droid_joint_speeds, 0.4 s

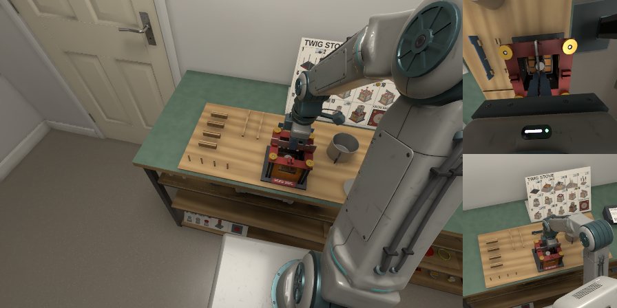R joints 4 18 14 122 -7 41 107, 463 59 146, 0 0 -100, -100 4 0, 3. Torso joints 528. Camera -5 164 709, 57 11 -81, 19 -98 0

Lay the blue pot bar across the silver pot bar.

[0.00, -0.01, 0.00, 0.00, 0.00, 0.01, 0.00, 0.88, 0.000]
